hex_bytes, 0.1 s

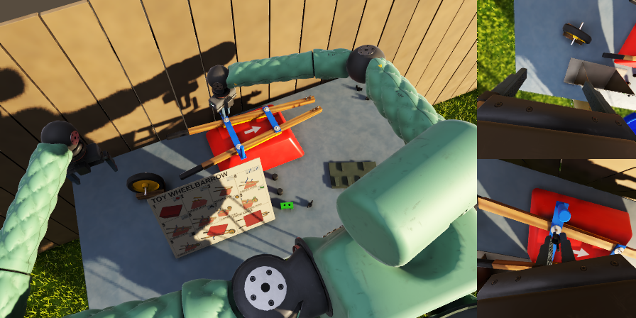R -140 1108 863, 0 100 0, 67 0 74, 16. L -519 899 483, 0 100 0, 94 0 35, 110. Base. Camera 1303, -7 87 50, 100 8 0

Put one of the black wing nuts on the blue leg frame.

80C801841800800800FFF800800800800800800000800800800
